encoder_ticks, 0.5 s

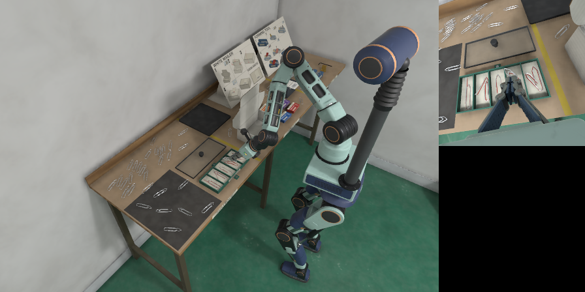R joints 23 52 64 140 59 -65 132, 457 158 67, 61 -3 -79, -7 -100 -2, 0. Torso joints 383. Base. Camera -38 1096 1186, 37 -61 -70, -86 -51 -2
2315,2639,2771,3642,2723,1313,3550,0,383,0,0,2048

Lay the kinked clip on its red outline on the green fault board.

2304,2642,2765,3640,2735,1295,3567,0,383,0,0,2048
